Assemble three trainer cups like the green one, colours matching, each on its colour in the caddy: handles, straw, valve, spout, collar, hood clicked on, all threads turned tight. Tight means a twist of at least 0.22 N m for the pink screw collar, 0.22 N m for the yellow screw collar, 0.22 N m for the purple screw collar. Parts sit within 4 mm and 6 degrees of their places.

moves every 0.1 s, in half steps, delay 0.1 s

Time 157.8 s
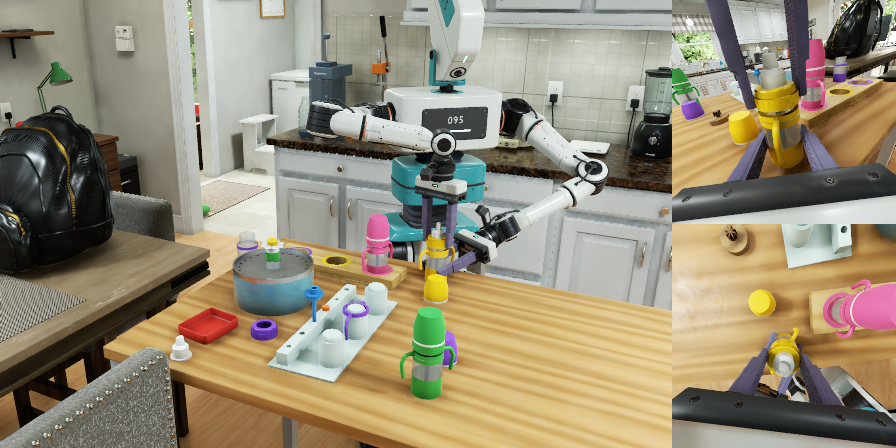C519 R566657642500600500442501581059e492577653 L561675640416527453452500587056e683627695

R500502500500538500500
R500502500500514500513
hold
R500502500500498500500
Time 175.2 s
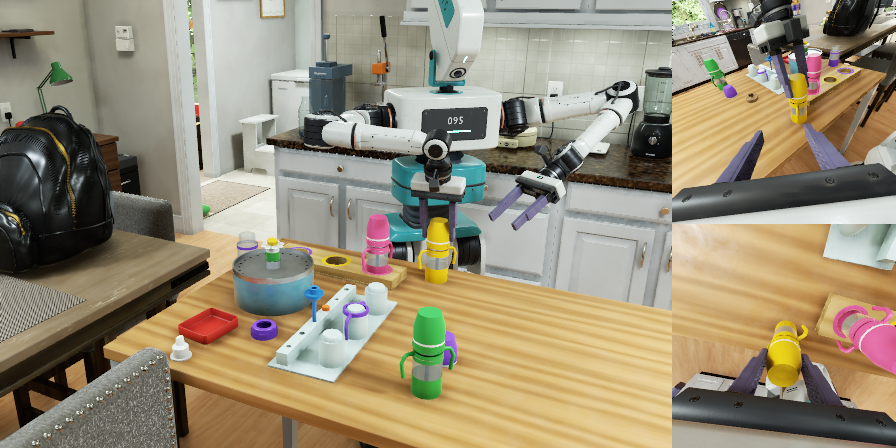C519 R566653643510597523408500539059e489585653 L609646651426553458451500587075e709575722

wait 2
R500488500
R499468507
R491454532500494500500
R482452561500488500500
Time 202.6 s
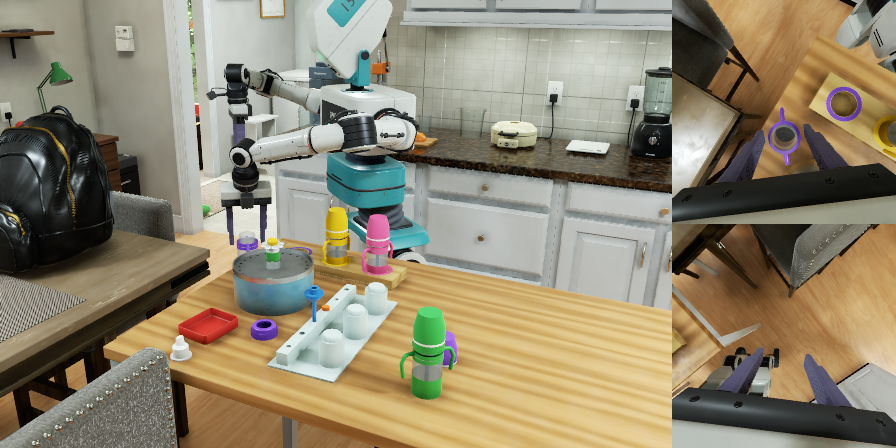C519 R420630772500600500473500596074e436579843 L439661657495597525598500520072e511579616

L500464500500500500468
L504444494e512472502
L510428481497500499500
L524426453495500498500
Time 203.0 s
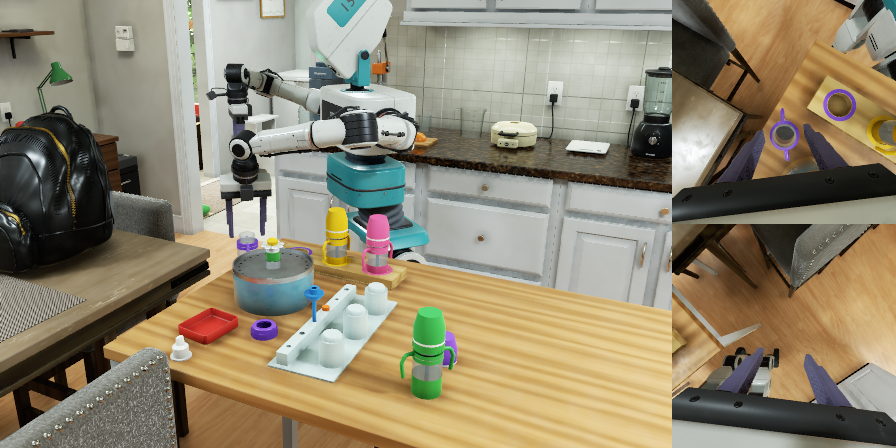C519 R420630772500600500473500596074e436579843 L439654657494597525598501520072e512575616

L539432426493500499500
L549446409493500499500
L553460401492500497500
L556474398492500497500e558500488
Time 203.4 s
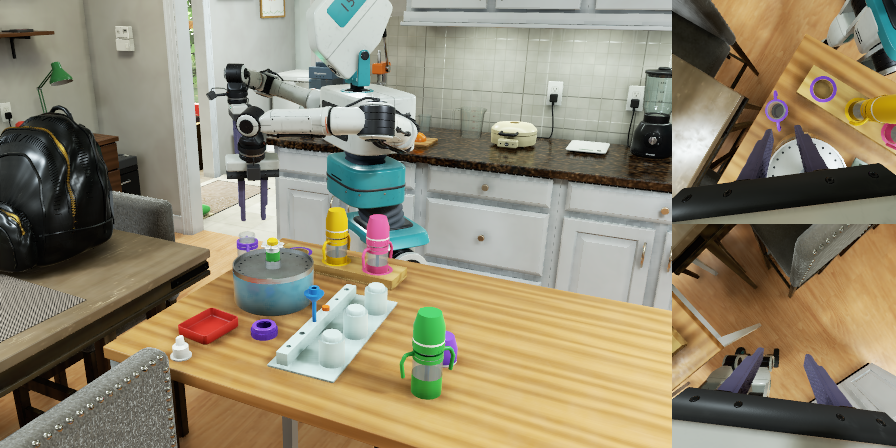C519 R420630772500600500472500596074e436579843 L448638640495598519598501520040e527572613

L557482395492500497500
L558488392492500497500
L558494392490500497500
L558498392490500497500
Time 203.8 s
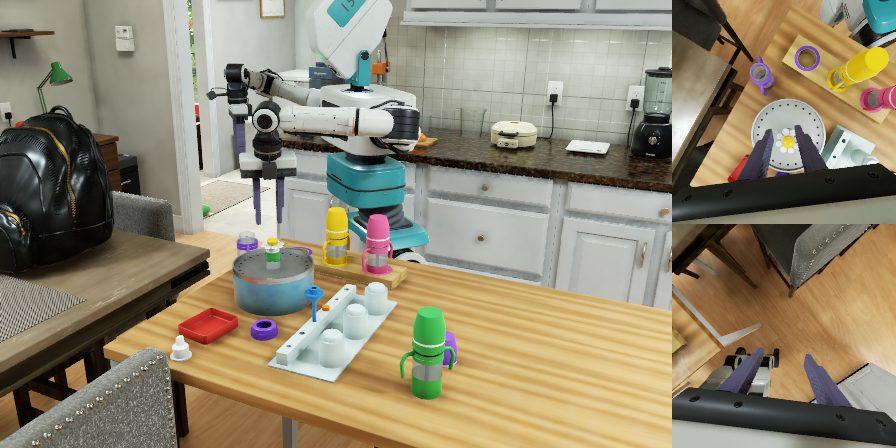C519 R420630772500600500473500596074e436579843 L461634616497599514598500520040e539575610

L558504392490500497500e537512496
L556510393492500497500e532512498
L557516395492500497500e525514498
L557526395490500497500e521514498
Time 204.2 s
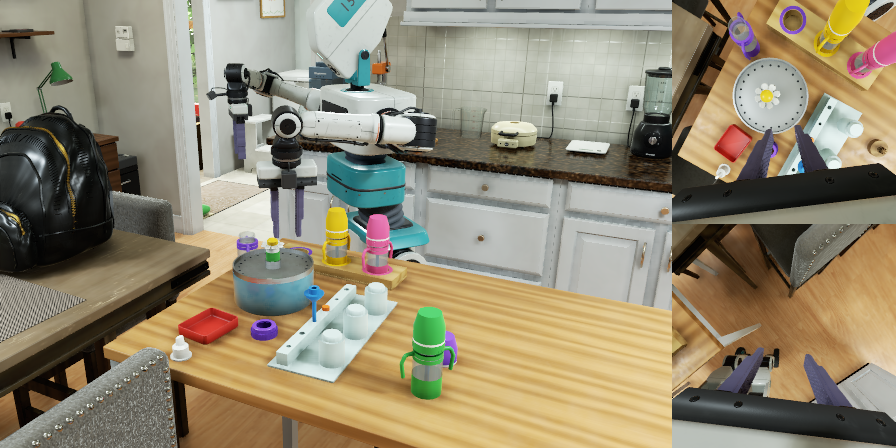C519 R420630772500600500473500596074e436579843 L474636593498600509598500520040e547578609

L552534399490500497500
L544544417490500497500
L533552437491500499500
L517544463493500499500
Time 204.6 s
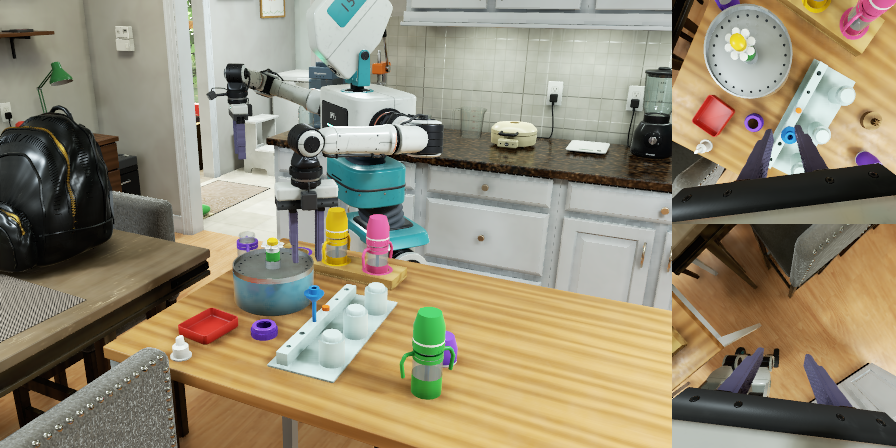C519 R420630772500600500473500596074e436579843 L485644573499600503598500520040e550582609

L507530484
L501514497
L500504500498500501500
hold
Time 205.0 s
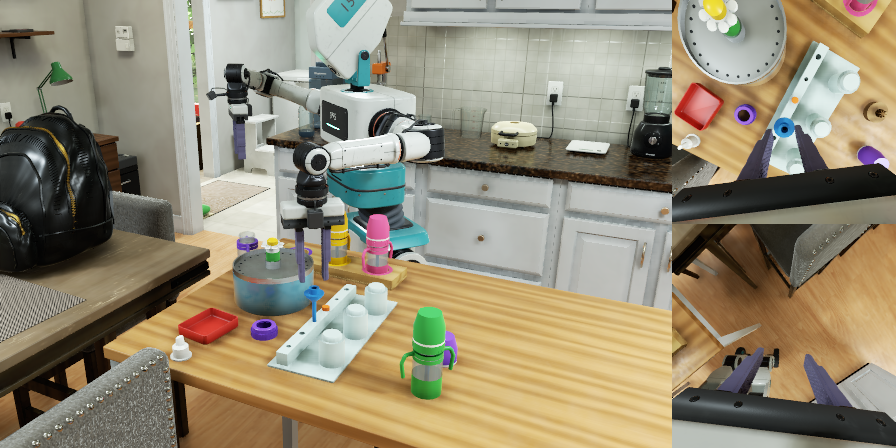C519 R420630772500600500473500596074e436579843 L486650569500600501598500520040e550583609

hold
hold
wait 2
L500518500
L501534497
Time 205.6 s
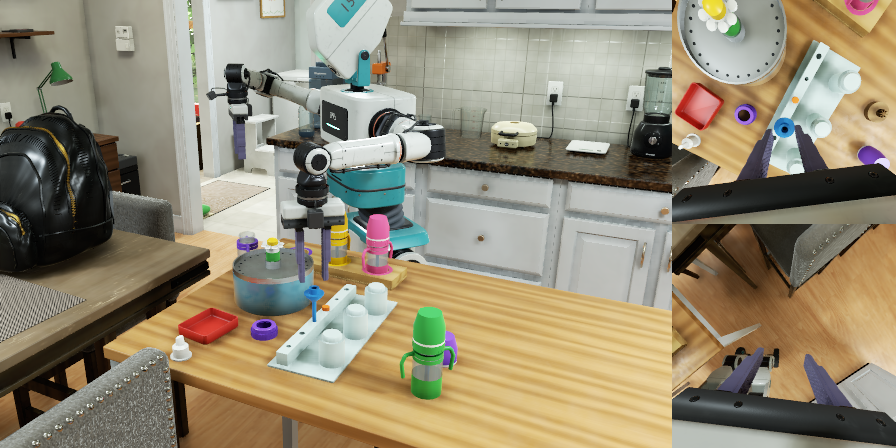C519 R420630772500600500473500596074e436579843 L486650569500600500598500520040e550583609

L501534497
L500526500
L501514502
L500504500
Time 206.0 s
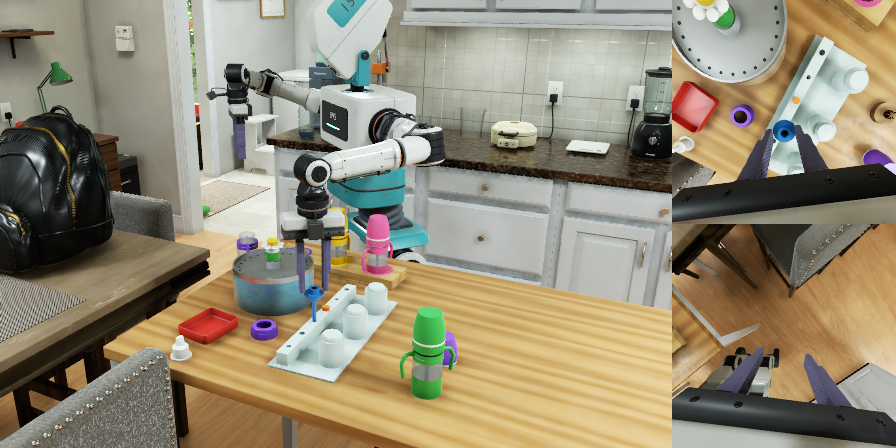C519 R420630772500600500472500596074e436579843 L486657569500600500598500520040e550585609

hold
L500500500500500500475
hold
hold
hold
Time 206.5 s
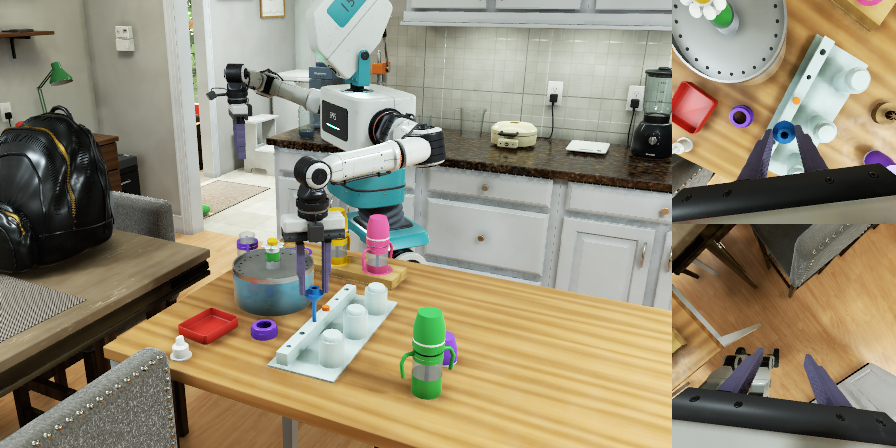C519 R420630772500600500473500596074e436579843 L486657569500600500598500520039e550585609

hold
hold
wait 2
L500482500500500500490
L500460500
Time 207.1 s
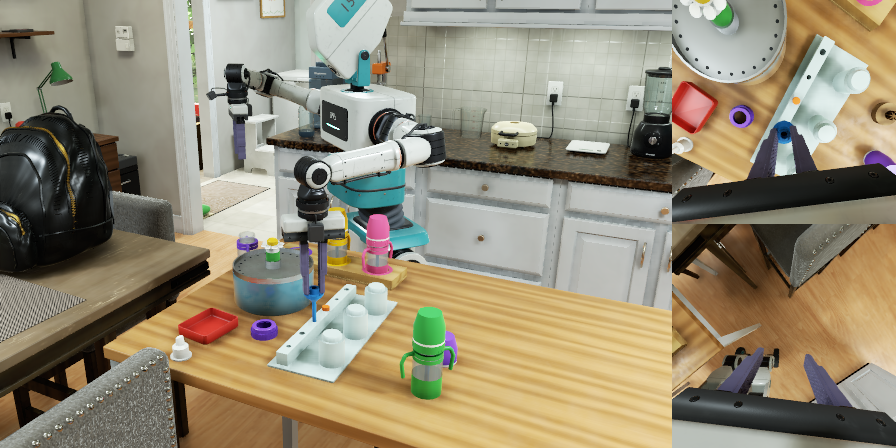C519 R420630772500600500473500596074e436579843 L486657569500600500598500520023e550585609

L498438501
L497422503
L491402515e489466505
L484390530
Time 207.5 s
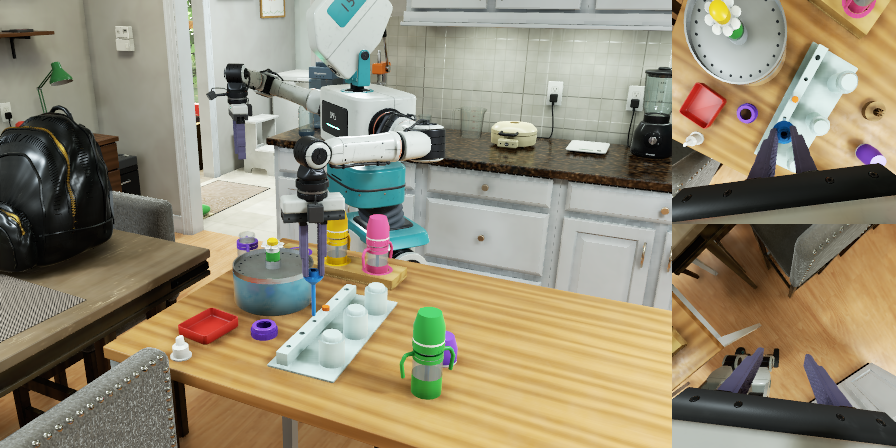C519 R420630772500600500473500596074e436580843 L486641570499600500598500520023e549580609

L475390549
L464402566
L455416581
L449430592
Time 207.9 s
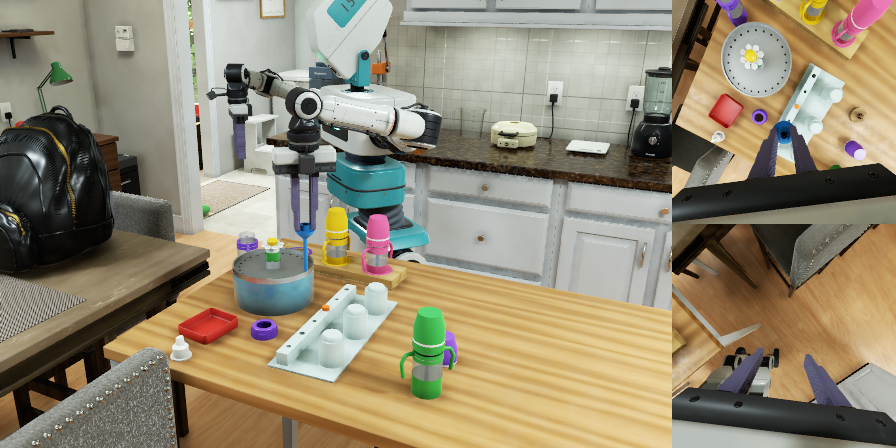C519 R420630772500600500473500596074e436580843 L481621580500600500598500520023e546574610

L445444600
L443458605e463460515
L442470608e459460517
L440480608e454466519
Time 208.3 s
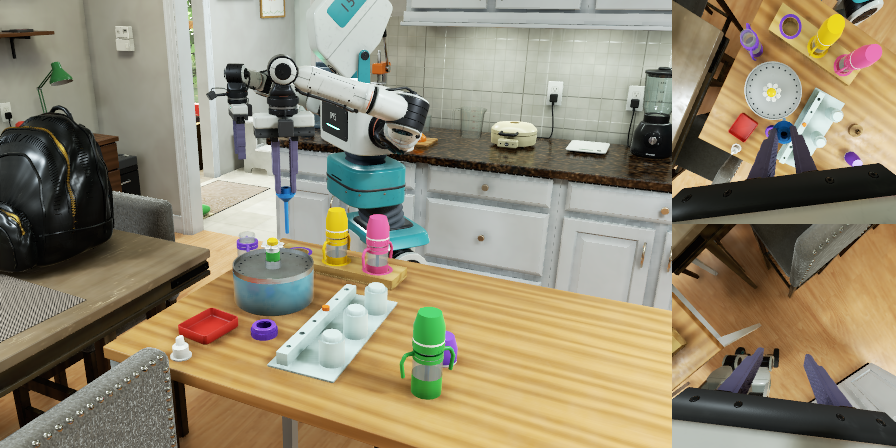C519 R420630772500600500472500596074e436579843 L467607604500600499598500520023e536563614

L438492609e448472521
L439502611e444474523
L439512611e441476526
L440524608
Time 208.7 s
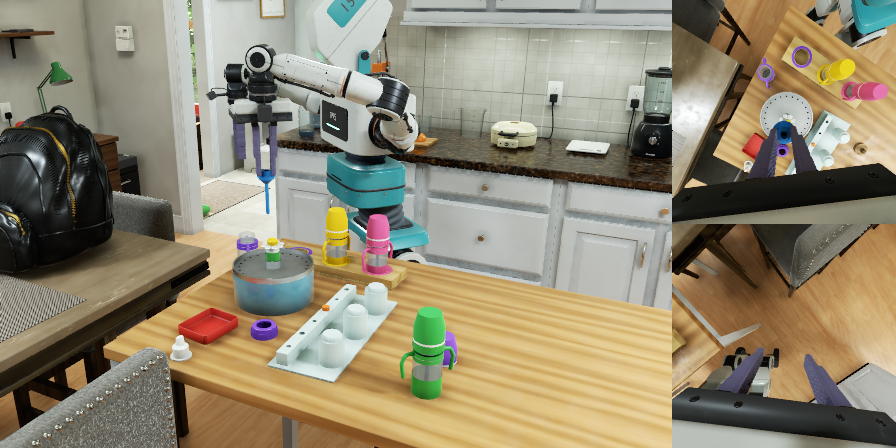C519 R420630772500600500473500596074e436579843 L455605626501600500598500520023e527559618

L442542603
L446556595
L457568576
L471572551
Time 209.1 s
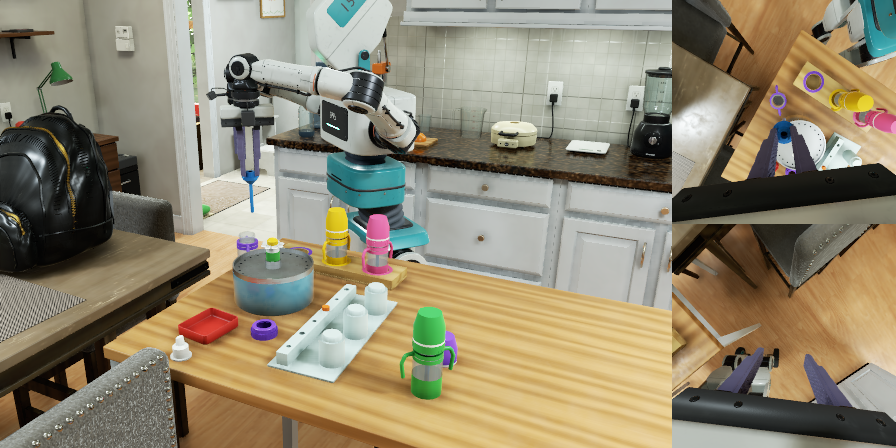C519 R420630772500600500473500596074e436579843 L442615651501600500598499520023e510557625

L485560526e482512503
L494540507
L498518501
hold
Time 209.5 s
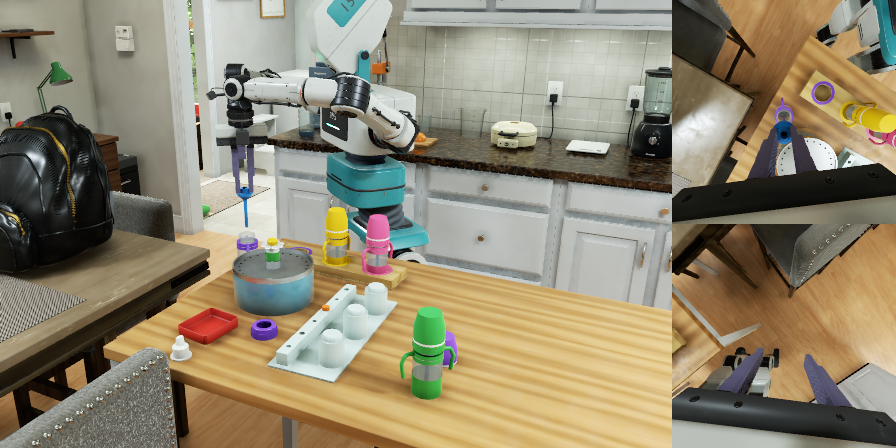C519 R420630772500600500472500596074e436579843 L439627656500600500598500520023e507560625

hold
hold
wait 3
L502522499
L504546498
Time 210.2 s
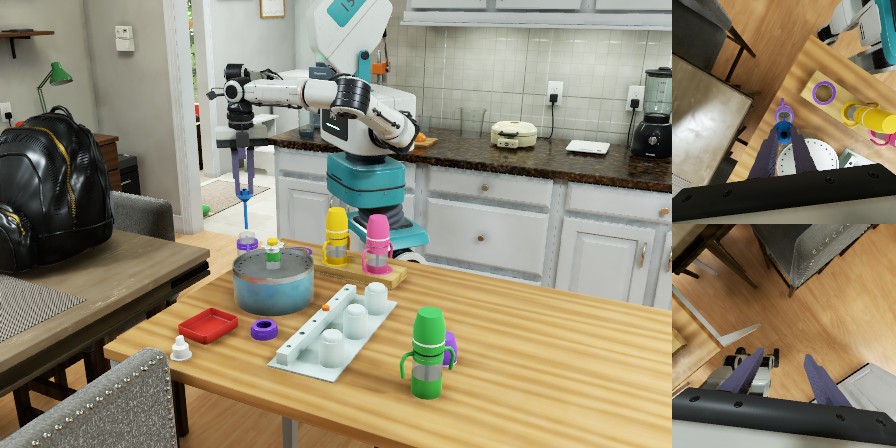C519 R420630772500600500473500596074e436579843 L439627656500600500598500520023e507560625

L502564499
L500572500
L500570500
L500564500
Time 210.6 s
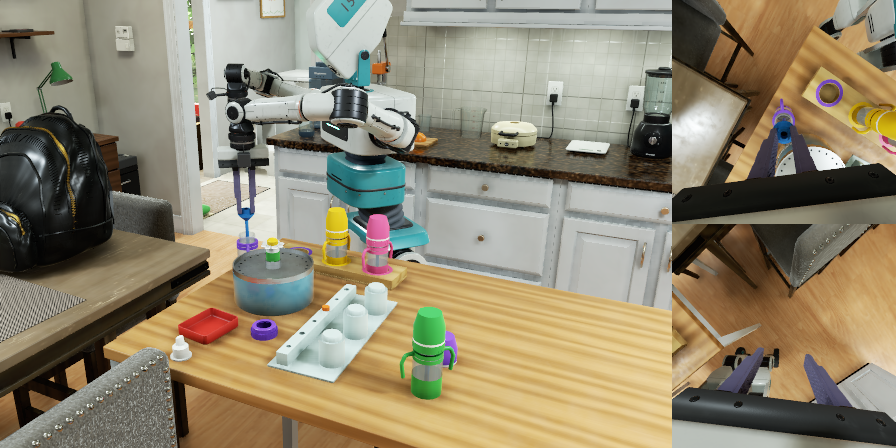C519 R420630772500600500473500596074e436579843 L439642656500600500598500520023e506565623

L500550500e493514499
L500536500
L500526500
L500522500
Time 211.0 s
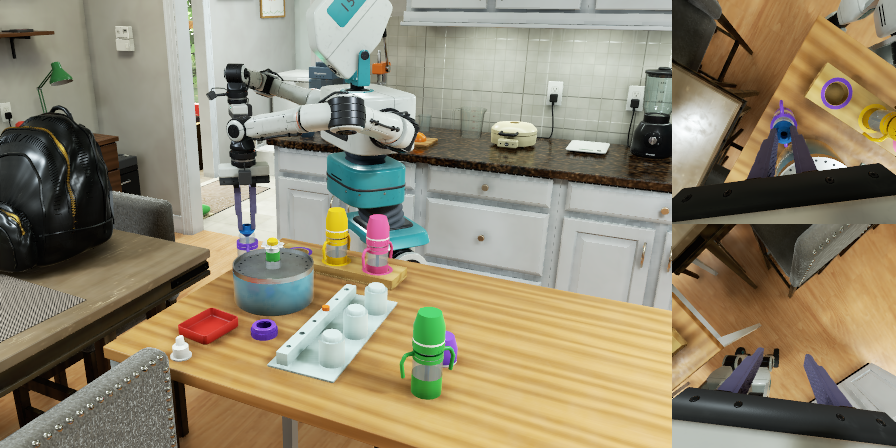C519 R420630772500600500473500596074e436579843 L439653656500600500598500520023e505569622

L500514500
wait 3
L500502500500500500515
hold
hold
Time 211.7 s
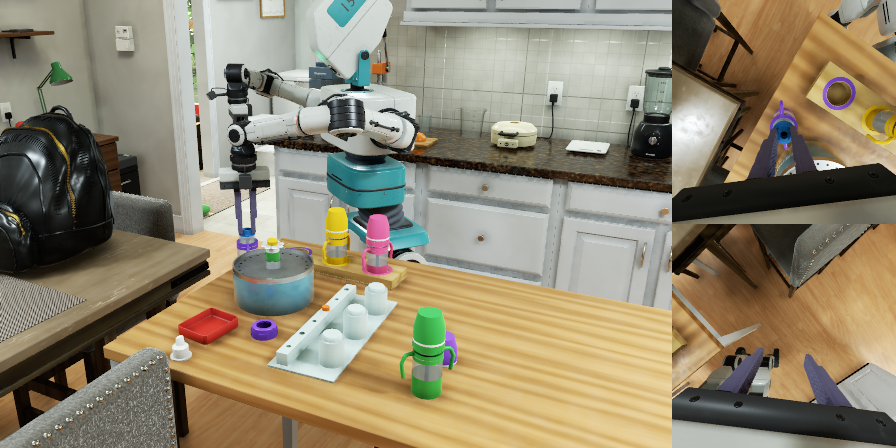C519 R420630772500600500473500596074e436579843 L439654656499600500598500520023e504570622

hold
hold
hold
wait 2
L500482500499500498493
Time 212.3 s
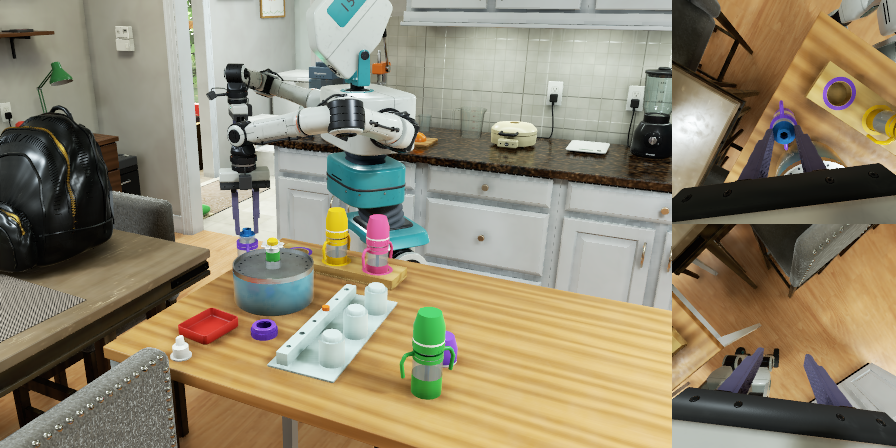C519 R420630772500600500473500596074e436579843 L439654656500600500598500520038e504570622

L503462497
L513434484
L525416466
L543420442
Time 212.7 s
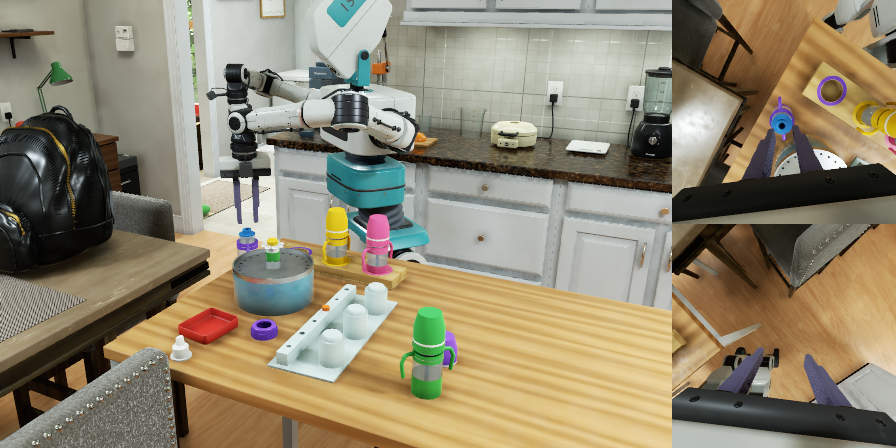C519 R420630772500600500472500596074e436579843 L442641652500600500598500520031e510566621

L557436423e578488473
L565454411e583500471
L568468406e583516471
L571484402e583524475
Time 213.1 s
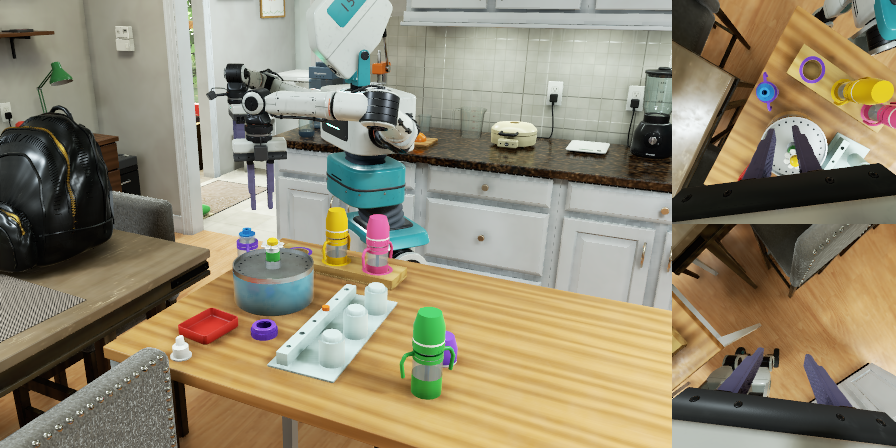C519 R420630772500600500473500596074e436579843 L456630633500600500598500520031e528566614

L572496402e582530480
L572508402
L571518402
L569530405
